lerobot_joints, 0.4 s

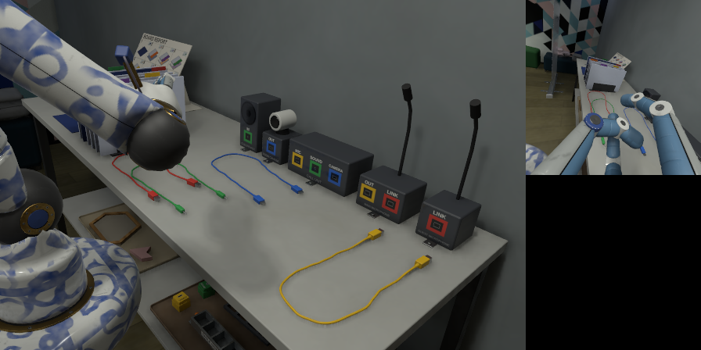R joints -12 -22 -60 143 58 92 -29, 288 28 317, 40 91 -8, 90 -41 -18, 30, tips 0 28 105, 18 10 147, -18 10 147. Torso joints 437. Base. Camera -18 -616 513, 60 67 -44, 75 -65 4
{"j1.pos": -12.1, "j2.pos": -22.5, "j3.pos": -59.8, "j4.pos": 143.5, "j5.pos": 57.8, "j6.pos": 91.5, "j7.pos": -28.8, "grip.pos": 21, "thumb_x.pos": 0.0, "thumb_y.pos": 28.3, "thumb_z.pos": 105.0, "index_x.pos": 18.0, "index_y.pos": 10.3, "index_z.pos": 146.5, "middle_x.pos": -18.0, "middle_y.pos": 10.3, "middle_z.pos": 146.5, "t1.pos": 436.7, "forward.pos": 0.0, "left.pos": 0.0, "turn_left.pos": 0.0}

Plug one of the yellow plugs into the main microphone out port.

{"j1.pos": -15.0, "j2.pos": -12.7, "j3.pos": -66.0, "j4.pos": 134.9, "j5.pos": 61.4, "j6.pos": 92.2, "j7.pos": -30.0, "grip.pos": 21, "thumb_x.pos": 0.0, "thumb_y.pos": 27.2, "thumb_z.pos": 100.1, "index_x.pos": 17.7, "index_y.pos": 10.0, "index_z.pos": 146.4, "middle_x.pos": -17.7, "middle_y.pos": 10.0, "middle_z.pos": 146.4, "t1.pos": 436.7, "forward.pos": -0.1, "left.pos": -0.1, "turn_left.pos": 0.0}
